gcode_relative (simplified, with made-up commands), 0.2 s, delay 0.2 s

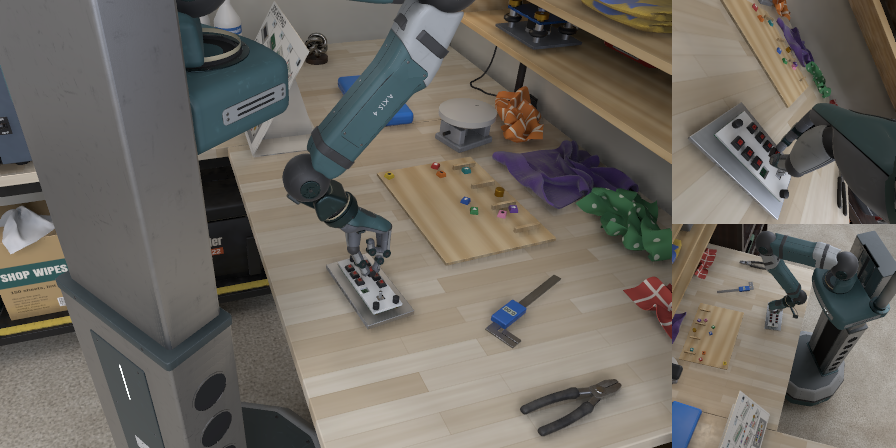R 262 -166 60, -9 -19 -98, 91 -41 0, 1, tips 15 36 124, 16 57 125, 7 45 63. Base. Camera -430 -616 761, 64 49 -59, 62 -79 2

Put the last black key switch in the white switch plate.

G91 G1 X-3.7 Y0.3 Z-2.5 A-0.1 B0.3 C-0.6 S0.0
